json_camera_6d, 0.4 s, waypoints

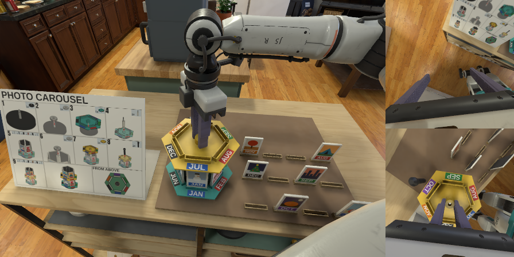R 18 26 498, 0 72 69, 40 63 -66, 27. L -472 86 162, 0 72 69, 90 -30 32, 128. Base. Head -26 44. Camera 1350, 0 -72 -69
{"right": {"position": [0.018, 0.026, 0.498], "rotation": [0.918, -0.274, 0.286, 0.396, 0.634, -0.664], "gripper": 0.027}, "left": {"position": [-0.472, 0.086, 0.162], "rotation": [-0.439, -0.624, 0.647, 0.899, -0.305, 0.316], "gripper": 0.128}, "base": [0.000, 0.000, 0.000], "head": [-0.454, 0.767]}

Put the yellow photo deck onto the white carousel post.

{"right": {"position": [0.018, 0.041, 0.512], "rotation": [0.918, -0.274, 0.286, 0.396, 0.634, -0.664], "gripper": 0.000}, "left": {"position": [-0.472, 0.086, 0.162], "rotation": [-0.439, -0.624, 0.647, 0.899, -0.305, 0.316], "gripper": 0.128}, "base": [0.000, 0.000, 0.000], "head": [-0.455, 0.767]}
